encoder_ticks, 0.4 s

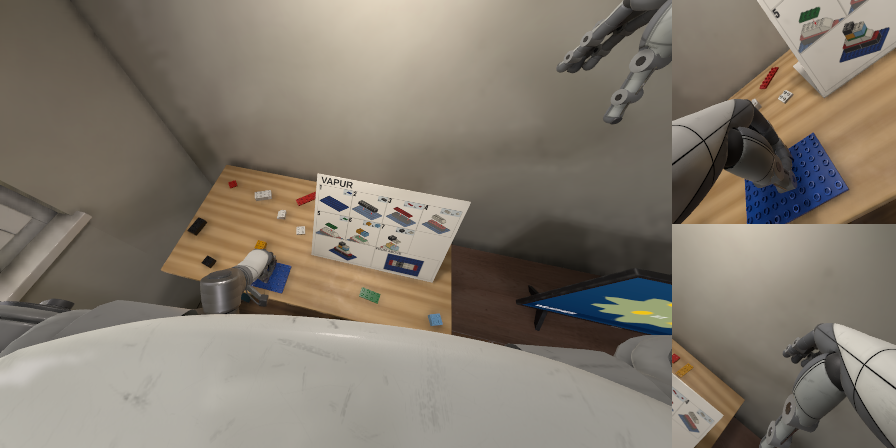R joints 50 80 -6 141 85 -104 66, 510 -320 574, -1 -1 -100, 100 0 -1, 104, tips 9 -10 133, 25 112 135, 7 113 135, -11 113 131. L joints -6 58 -64 129 -23 -60 78, 340 240 51, 0 0 -100, -99 13 0, 0, tips 19 -45 121, 20 -56 123, 7 -47 79, -11 -44 70. Torso joints 803. Base. Head 6 60. Camera 149 6 765, 48 5 -88, 10 -100 0
2616,2957,1983,3657,3016,863,2793,104,9,-10,133,25,112,135,7,113,135,-11,113,131,1975,2705,1316,3517,1786,1369,2935,0,19,-45,121,20,-56,123,7,-47,79,-11,-44,70,803,0,0,2048,2112,2732

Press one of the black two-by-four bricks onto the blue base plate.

2616,2956,1982,3657,3016,863,2794,104,9,-10,133,25,112,135,7,113,135,-11,113,131,1990,2767,1350,3574,1851,1366,2923,29,15,-20,122,16,-82,123,7,-47,80,-11,-44,71,803,0,0,2048,2112,2732
